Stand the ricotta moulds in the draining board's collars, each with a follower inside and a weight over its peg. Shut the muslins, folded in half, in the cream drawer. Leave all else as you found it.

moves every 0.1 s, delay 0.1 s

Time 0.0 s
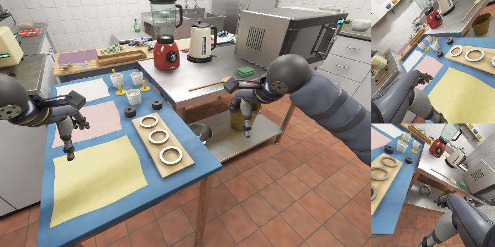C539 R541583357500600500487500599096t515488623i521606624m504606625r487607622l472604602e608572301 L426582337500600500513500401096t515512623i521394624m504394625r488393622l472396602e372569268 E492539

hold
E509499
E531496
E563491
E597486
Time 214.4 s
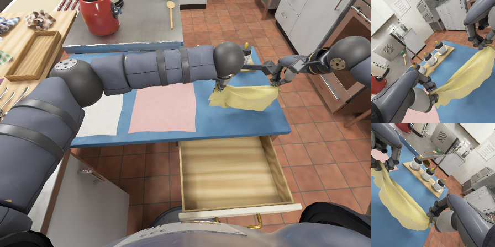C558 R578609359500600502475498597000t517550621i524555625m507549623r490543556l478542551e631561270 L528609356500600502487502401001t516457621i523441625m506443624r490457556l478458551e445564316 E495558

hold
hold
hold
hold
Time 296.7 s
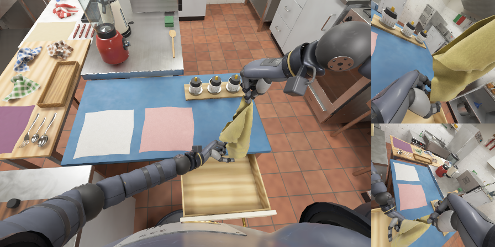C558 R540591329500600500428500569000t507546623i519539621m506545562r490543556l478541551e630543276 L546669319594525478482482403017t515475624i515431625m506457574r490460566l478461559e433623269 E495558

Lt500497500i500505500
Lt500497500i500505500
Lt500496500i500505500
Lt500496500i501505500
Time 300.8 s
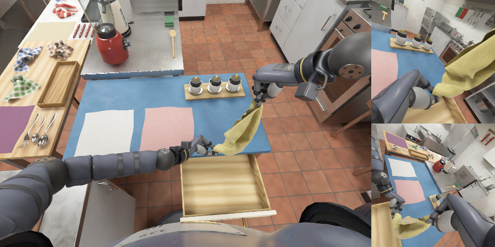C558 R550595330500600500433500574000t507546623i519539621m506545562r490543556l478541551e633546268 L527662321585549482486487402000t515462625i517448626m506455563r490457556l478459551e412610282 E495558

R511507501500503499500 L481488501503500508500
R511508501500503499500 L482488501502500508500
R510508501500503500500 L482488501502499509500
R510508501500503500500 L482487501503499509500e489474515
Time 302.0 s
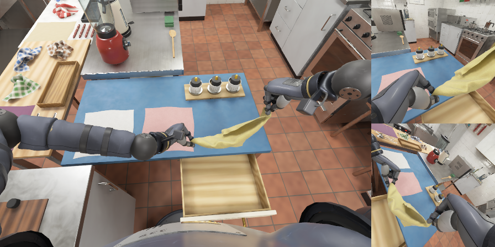C558 R561608330500600500443500582000t507546623i519539621m506545562r490543556l478541551e635549259 L504645323560580491493494400000t515461625i517448626m506455563r490457556l478459551e398580298 E495558

R505512501 L489483501502499510500e502475511
R504512500500502500500 L490483501502499510500
R504511500500502500500 L490482501502499510500
R503510500501502500500 L491481501501500510500
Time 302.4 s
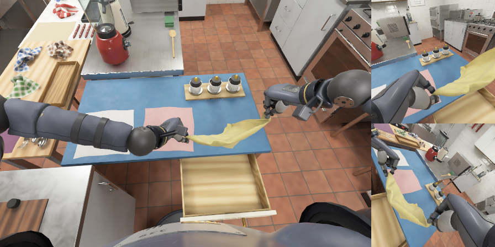C558 R563613330500600499446500584000t507546623i519539621m506545562r490543556l478541551e635550258 L499638324547588495496497400000t515461625i517448626m506455563r490457556l478459551e399570302 E495558

R502510500501502500500 L492481501501500511500
R501509500500502500500 L492481501501499511500e510476510
R501508500500502500500 L493481501501499510500e508475509
R501508500 L494482502501499509500e509476508
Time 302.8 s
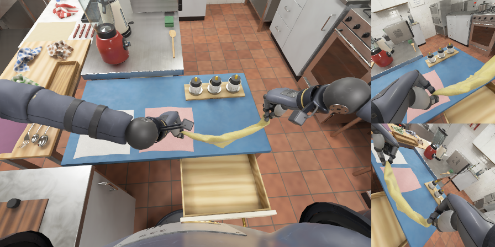C558 R564617331500600500449500586000t507546623i519539621m506545562r490543556l478541551e635550258 L495630324533594497497498400000t515461625i517448626m506455563r490457556l478459551e401560306 E495558

R501507500500501500500 L496483501501499508500e510480507
R501506500 L497486501501499508500
R500506500500501500500 L497488501501500507500
R500505500500501500500 L498489501501500505500
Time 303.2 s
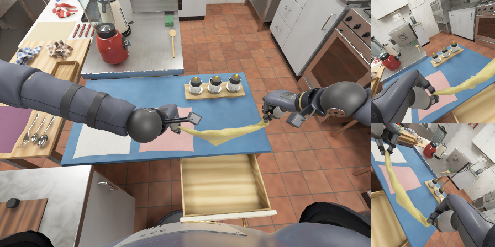C558 R564619331500600500450500587000t507546623i519539621m506545562r490543556l478541551e635550259 L492623325522598499499499400000t515461625i517448626m506455563r490457556l478459551e405551309 E495558

R500504500500501500500 L498492500500500504500
hold
hold
L500500500
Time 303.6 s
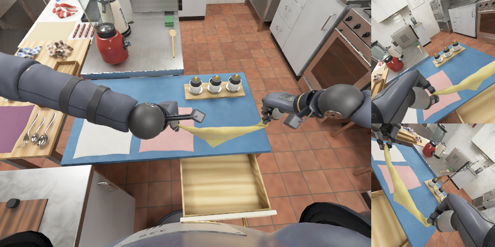C558 R564621331500600500451500587000t507546623i519539621m506545562r490543556l478541551e635551259 L492621325517599499499500400000t515461625i517448626m506455563r490457556l478459551e407547309 E495558

hold
hold
hold
hold
R500504500 L501494500500500501500
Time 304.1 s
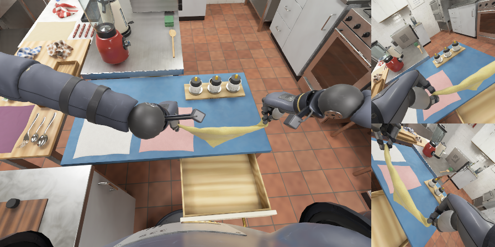C558 R564621331500600500451500587000t507546623i519539621m506545562r490543556l478541551e635551259 L492621325517598499499500400000t515461625i517448626m506455563r490457556l478459551e407547309 E495558

R499510500499501501500 L502488500500501502500
R498514501498502502500 L505483501500502503500
R498517502498502503500e499499511 L506479502500502504500
R497519502499502503500 L508477503500502504500
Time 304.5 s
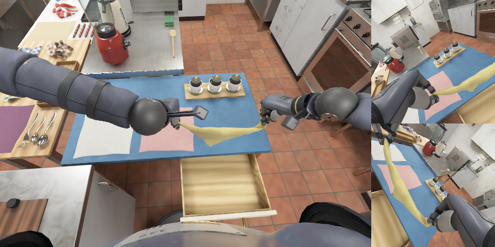C558 R564624331499600499452501588000t507546623i519539621m506545562r490543556l478541551e635551261 L493616325515599499497500400000t515461625i517448626m506455563r490457556l478459551e408544310 E495558

R496519502499502504500 L509477503501503504500
R495519501498503504500 L510478503501504504500e511480502
R495518501498504504500 L511478503500505503500e510480501
R493518501498504505500 L512479502500505503500e511482501
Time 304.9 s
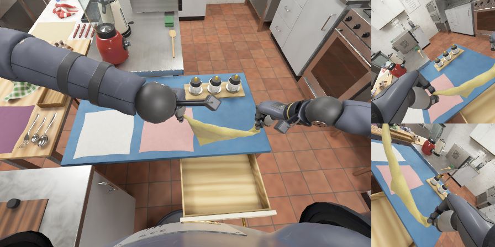C558 R562633332493600496455500589000t507546623i519539621m506545562r490543556l478541551e633552266 L496607327509600500493500400000t515461625i517448626m506455563r490457556l478459551e413537311 E495558

R492517501498504505500 L513480502500505503500
R491515501498503505500 L514481503500506503500
R491513501498503505500 L515483503500506503500
R492511501498504505500 L515485503501506503500
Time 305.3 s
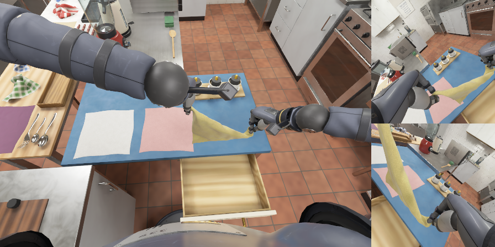C558 R558641332486599494460500592000t507546623i519539621m506545562r490543556l478541551e632555271 L502599328504600499485500401000t515461625i517448626m506455563r490457556l478459551e417530311 E495558

R493510500498504504500 L514487502501505502500
R493508500499503504500 L512490502500505501500
R493506500499502503500 L510492502500505501500
R494505500499502503500 L508493501
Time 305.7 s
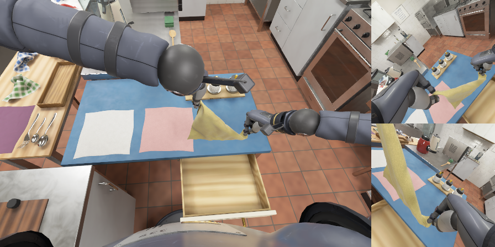C558 R555645332479597492465500594000t507546622i519539621m506545562r490543556l478541551e630557273 L507594329501600499477500403000t515461625i517448626m506455563r490457556l478459551e422527312 E495558

R496504500499502502500 L507495500500503500500
R498502500
L501499500
hold
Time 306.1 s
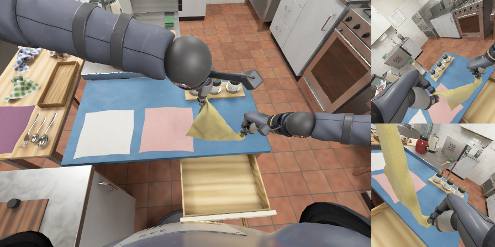C558 R553647332476597491467500594000t507546622i519539621m506545562r490543556l478541551e630559275 L510592329500600499473499404000t515461625i517448626m506455563r490457556l478459551e424526312 E495558

hold
hold
Rt509506498i500501500m500500501r500500501l500500501 L500500500
Rt508493501i498515504m500500504r500499504l501499503
Rt507479502i497531506m500499510r500498508l501498507
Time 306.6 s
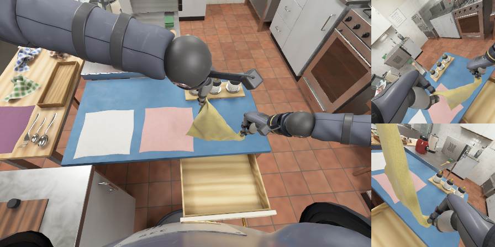C558 R553647332476597491467500594000t507546622i519539621m506545563r490543556l478541551e630559275 L510591329500600499473500404000t515461625i517448626m506455563r490457556l478459551e424526312 E495558

Rt506475502i497532505m500500508r500499505l500499504
Rt510471503i496535503m500500506
Rt506486501i498518499r500500502l500500502
Rt502496500i499507499
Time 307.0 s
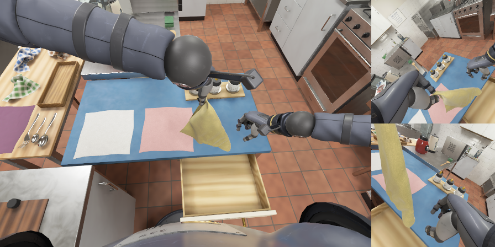C558 R553647332476597491467500594023t515519624i516571625m506544573r490541562l478540556e630559275 L510592329500600499473500404000t515461625i517448626m506455563r490457556l478459551e424526312 E495558

Ri500501500m500500501r500500502
Rt499502500r500500502l501500501
hold
Rr500499501l500500501
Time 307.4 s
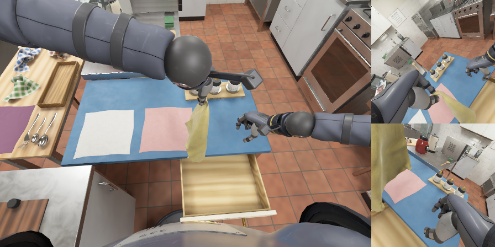C558 R553647332476597491467500594026t515519624i515575625m506544574r490541565l479540559e630559275 L510592329500600499473500404000t515461625i517448626m506455563r490457556l478459551e424526312 E495558

hold
R501500500500501502500
R504499500499502504500
R507497500498504507500
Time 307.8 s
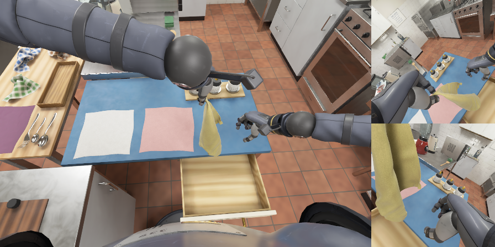C558 R553647332474596491468500595025t515519624i515575625m506544574r490540566l478540559e630559274 L510592329500600499473500404000t515461625i517448626m506455563r490457556l478459551e424526312 E495558

R510496500497505509500
R511496500496506511500
R511497500497506512500
R510498500497507512500
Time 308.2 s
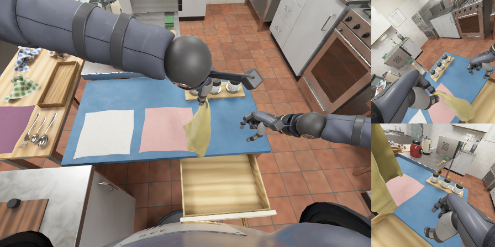C558 R557645332460591489475500597025t515519624i515575625m506544574r490540566l478540559e632557270 L510592329500600499473500404000t515461625i517448626m506455563r490457556l478459551e424526312 E495558

R510499499497507513500
R509500500498507513500
R510500500498507513500
R510501499498507513500
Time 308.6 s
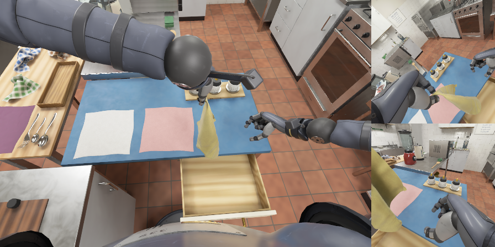C558 R560644332443581492485500599025t515519624i515575625m506544574r490540566l478540559e633555268 L510592329500600499473500404000t515461625i517448626m506455563r490457556l478459551e424526312 E495558

R508501499499507513500
R507503496498508513500e502508491
R507502497499508513500e502509491
R507501496500507512500e501509493
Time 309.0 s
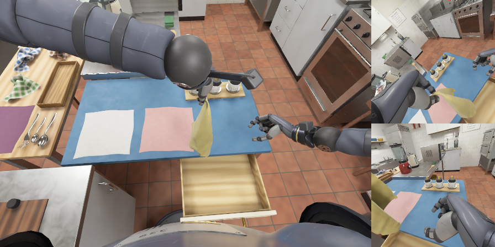C558 R563644332427569497496500600025t515519624i515575625m506544574r490540566l478540559e633554267 L510591329500600499473499404000t515461625i517448626m506455563r490457556l478459551e424526312 E495558

R506501498500506511500e501505495
R505502498500506510500
R503501498500505508500
R502501498500504507500
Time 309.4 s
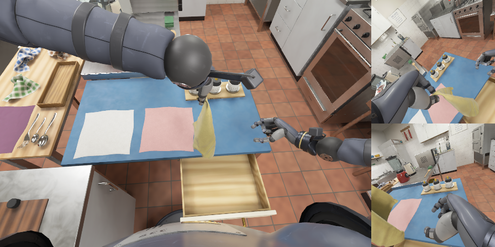C558 R565644331417556505506500600025t515519624i515575625m506544574r490540566l478540559e633557265 L510591329500600499473500404000t515461625i517448626m506455563r490457556l478459551e424526312 E495558

R502501499501503506500
R502501498501503504500
hold
hold
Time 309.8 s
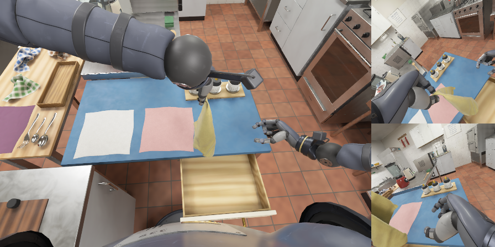C558 R566644331414550509510500599025t515519624i515575625m506544574r490540566l478540559e633559266 L510591329500600499473500404000t515461625i517448626m506455563r490457556l478459551e424526312 E495558

hold
hold
hold
hold
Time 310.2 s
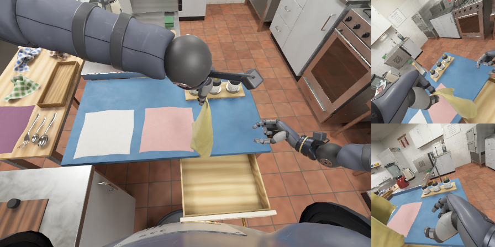C558 R566644331414550509510500599025t515519624i515575625m506544574r490540566l478540559e633559266 L510591329500600499473500404000t515461625i517448626m506455563r490457556l478459551e424526312 E495558

hold
hold
hold
hold
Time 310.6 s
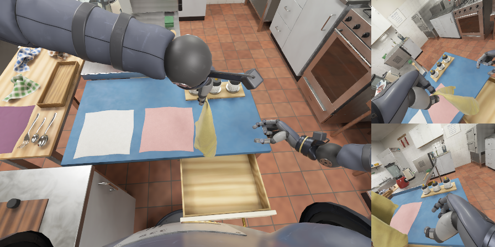C558 R566644331414550509510500599025t515519624i515575625m506544574r490540566l478540559e633559266 L510591329500600499473500404000t515461625i517448626m506455563r490457556l478459551e424526312 E495558

hold
hold
hold
hold
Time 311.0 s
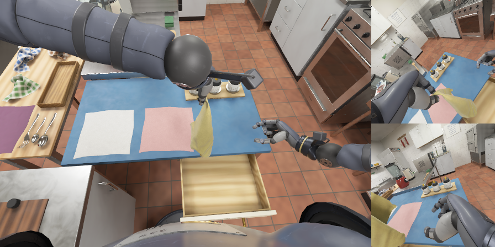C558 R566644331414550509510500599025t515519624i515575625m506544574r490540566l478540559e633559266 L510591329500600499473500404000t515461625i517448626m506455563r490457556l478459551e424526312 E495558

hold
hold
hold
hold
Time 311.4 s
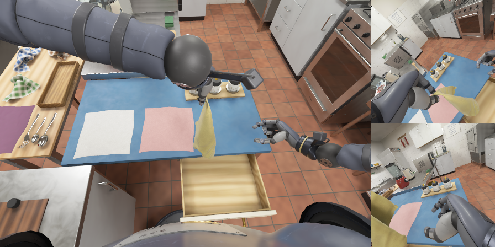C558 R566644331414550509510500599025t515519624i515575625m506544574r490540566l478540559e633559266 L510591329500600499473500404000t515461625i517448626m506455563r490457556l478459551e424526312 E495558

hold
hold
hold
hold
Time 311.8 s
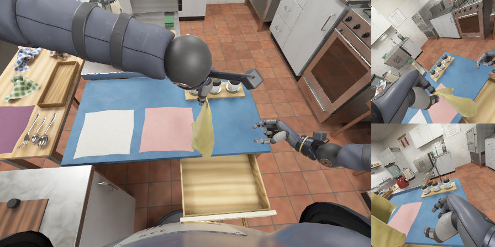C558 R566644331414550509510500599025t515519624i515575625m506544574r490540566l478540559e633559266 L510591329500600499473500404000t515461625i517448626m506455563r490457556l478459551e424526312 E495558

hold
hold
hold
hold
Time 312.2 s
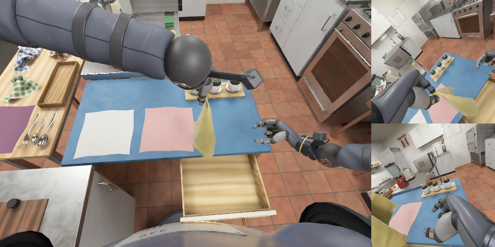C558 R566644331414550509510500599025t515519624i515575625m506544574r490540566l478540559e633559266 L510591329500600499473500404000t515461625i517448626m506455563r490457556l478459551e424526312 E495558

hold
hold
hold
hold
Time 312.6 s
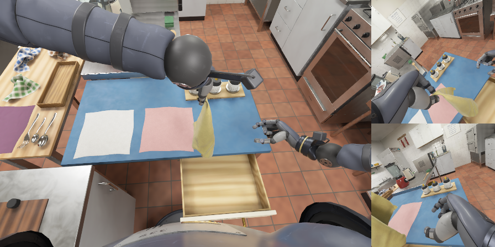C558 R566644331414550509510500599025t515519624i515575625m506544574r490540566l478540559e633559266 L510591329500600499473500404000t515461625i517448626m506455563r490457556l478459551e424526312 E495558

hold
hold
hold
hold
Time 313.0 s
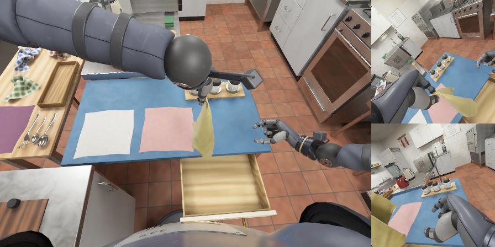C558 R566644331414550509510500599025t515519624i515575625m506544574r490540566l478540559e633559266 L510591329500600499473500404000t515461625i517448626m506455563r490457556l478459551e424526312 E495558

hold
hold
hold
hold
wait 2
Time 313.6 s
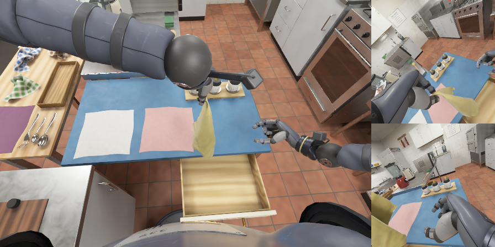C558 R566644331414550509510500599025t515519624i515575625m506544574r490540566l478540559e633559266 L510591329500600499473500404000t515461625i517448626m506455563r490457556l478459551e424526312 E495558

hold
hold
hold
R496496503500498500500t500503500i500496500
R491493505500497500500t500504499i500497500
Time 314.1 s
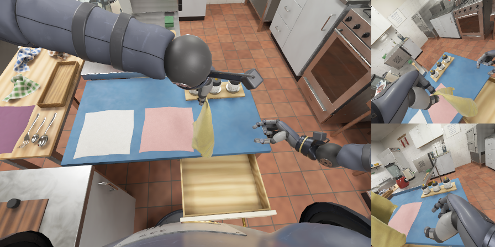C558 R566644331414550509510500599025t515519624i515575625m506544574r490540566l478540559e633559266 L510591329500600499473500404000t515461625i517448626m506455563r490457556l478459551e424526312 E495558

R486489508500496500500t500502500i500499500
R483487510500495500500t500502500i500499500
R480486511500494500500t500506499i500494499m500500498r500500498l501500499
R477486512500494500500t500501500i499500500m500499500r500500501l501500500
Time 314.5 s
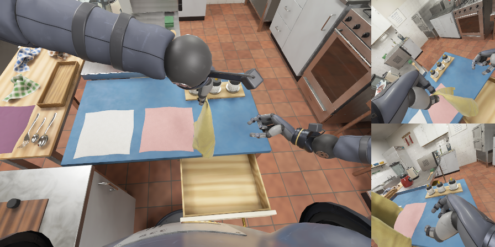C558 R560640334413550503503500600020t515523624i516572625m506544574r490540566l478540559e633558267 L510591329500600499473500404000t515461625i517448626m506455563r490457556l478459551e424526312 E495558

R475488512500494500500t500504500i500496500m500499500r500500499l500500499
R474490511500493500500t500497501i500502501m500500502r500500501l500499501
R474492511500493500500
R473495511500493500500
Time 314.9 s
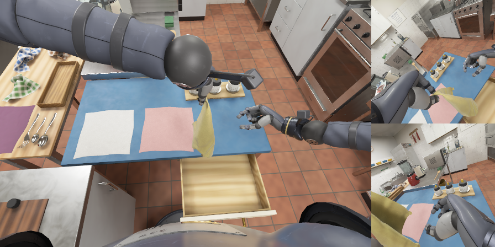C558 R549635339413550494494500600017t515525624i515570625m506543574r490540566l479539559e630558273 L510591329500600499473500404000t515461625i517448626m506455563r490457556l478459551e424526312 E495558

R473497510500493500500
R473497510500493500500t500499500
R473498509500493500500
R472498507500494500500
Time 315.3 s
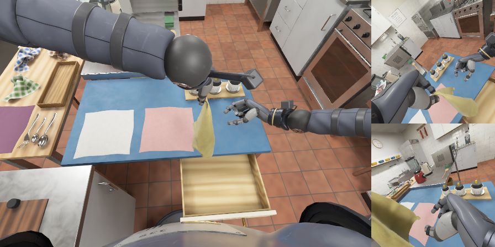C558 R538633343414550485483500599020t515523625i515571626m506544575r490540566l479539560e626558283 L510591329500600499473500404000t515461625i517448626m506455563r490457556l478459551e424526312 E495558

R473500503
R475502500500499499500
R479506497
R483509496
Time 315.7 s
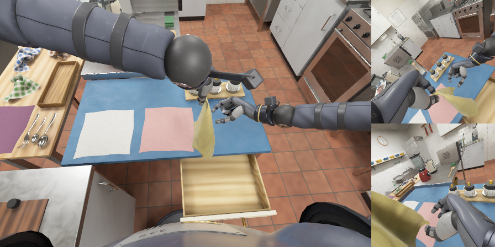C558 R527634344416550481479501598020t515523625i515571626m506544575r490540566l479539560e621561290 L510591329500600499473500404000t515461625i517448626m506455563r490457556l478459551e424526312 E495558

R486510496
R489508497
R492506498
R494505498
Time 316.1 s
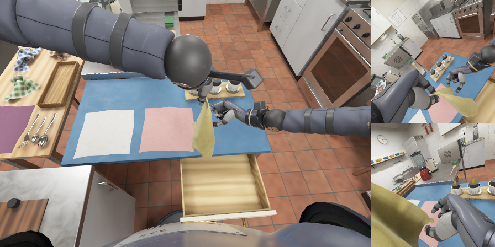C558 R521638343416550481479500598020t515523625i515571626m506544575r490540566l479539560e619567291 L510591329500600499473500404000t515461625i517448626m506455563r490457556l478459551e424526312 E495558

hold
hold
hold
hold
hold
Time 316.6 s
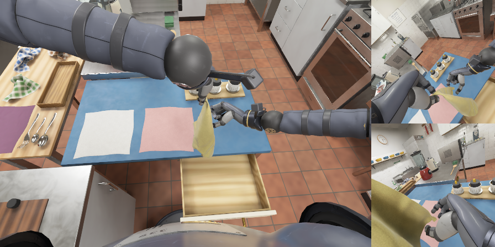C558 R520639342416550481479500598020t515523625i515571626m506544575r490540566l479539560e618569291 L510591329500600499473500404000t515461625i517448626m506455563r490457556l478459551e424526312 E495558

hold
Rt500505500i500495500
Rt500506500
Ri500494500
Rt500505500i500494500
Rt500505500i500494500
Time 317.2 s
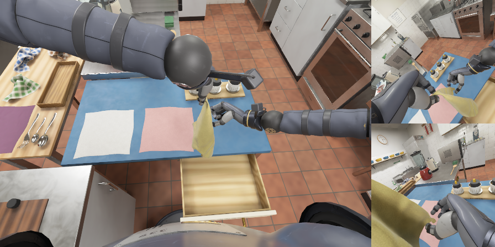C558 R520639342416550481479500598011t515528625i516566626m506544575r490540566l479539560e618569291 L510591329500600499473500404000t515461625i517448626m506455563r490457556l478459551e424526312 E495558

Ri500494500
Rt500505500i501494500
Rt500505500i501494500
Rt500505500i501494500
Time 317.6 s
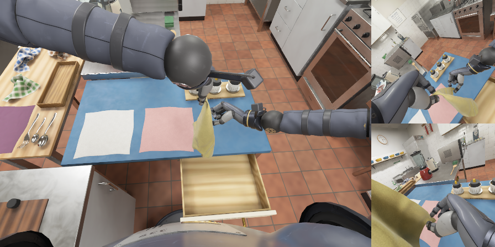C558 R520639342416550481479500598002t515534625i516558626m506544575r490540566l479539560e618569291 L510591329500600499473500404000t515461625i517448626m506455563r490457556l478459551e424526312 E495558

Rt499505500i500494500
Rt500505500i501494499
Rt500505500i501493498
Rt500508499
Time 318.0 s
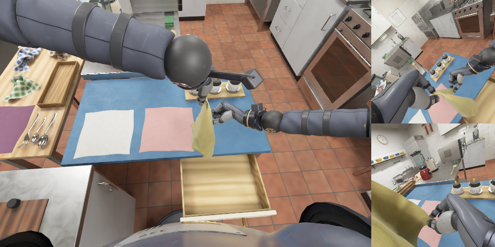C558 R520639342416550481479500598000t515537625i517553626m506544575r490540566l479539560e618569291 L510591329500600499473500404000t515461625i517448626m506455563r490457556l478459551e424526312 E495558

Rt500508497m500500499
Rt501513496i502490497m500500497r500501498l500501498
Rt501514495i502489496r500500497l501500497
Rm500500497r500500497l501501497
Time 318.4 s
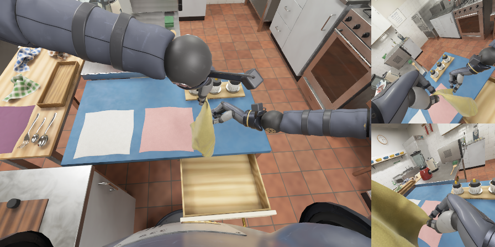C558 R520639342416550481479500598000t515537626i518552626m506544572r490540564l479539558e618569291 L510591329500600499473500404000t515461625i517448626m506455563r490457556l478459551e424526312 E495558

Rm500500497r500500497l501501497
Rm500500497r500500497
Rm500500497r500500497l500500498
Ri501488496m500500497r500500497l500500498
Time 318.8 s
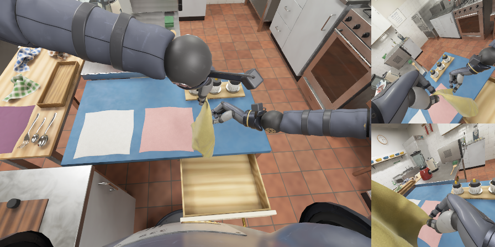C558 R520639342416550481479500598000t515538625i517552626m506544569r490540561l479540555e618569291 L510591329500600499473500404000t515461625i517448626m506455563r490457556l478459551e424526312 E495558

Rm500500497l500500498
Rm500500497r500501497l500501498
Rm500500497l500501498
hold
